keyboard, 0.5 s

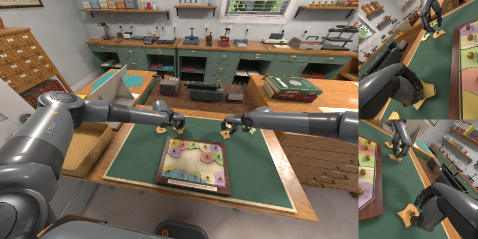R 292 561 469, 0 100 1, -59 -1 81, 27, tips 17 25 123, 25 69 124, 6 68 124, -13 40 67. L -3 584 512, 0 100 0, -81 0 -59, 2, tips 17 -38 123, 25 -58 125, 6 -53 124, -13 -41 61. Base. Camera 1440, 0 71 71, 100 0 0

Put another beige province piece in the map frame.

L> d12 r47 s18 q5 x2 ring 0 -1 -3
